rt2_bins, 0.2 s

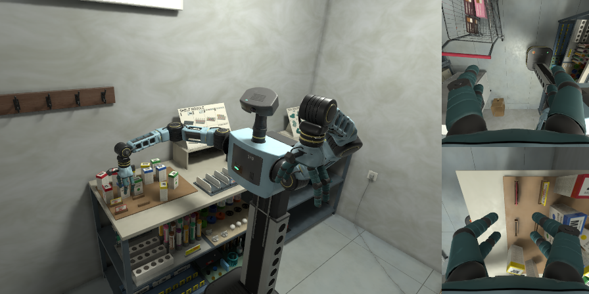R 525 -460 157, 1 0 -100, 1 -100 0, 53, tips 19 -35 131, 19 34 131, -19 34 131, -19 -34 131. L 342 438 581, 0 0 -100, 0 -100 0, 112, tips 19 66 131, 19 -66 131, -19 -66 131, -19 66 131. Base. Camera 922 786 969, -58 -71 -40, -79 61 6

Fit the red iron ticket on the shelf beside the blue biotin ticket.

0 127 128 128 128 128 128 133 128 128 128 128 128 128 128 128 128 128 128 128 127 128 128 128 128 128 0 128 128 128 128 128 128 128 128 128 128 128 128 132 128 128
